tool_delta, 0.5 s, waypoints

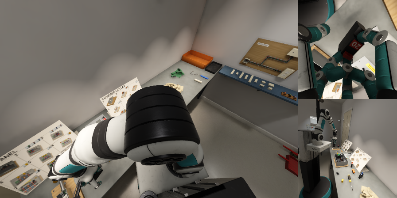R -293 666 39, -1 100 -1, -66 0 75, 49, tips 0 -61 147, 41 -14 148, -12 -17 93, -9 12 150, -15 -5 150. Base. Camera 921, 0 77 64, 100 0 0

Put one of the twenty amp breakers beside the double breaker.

R353541494500499429485t500500500i488504497m500500500r505496497l508500497 B500500500
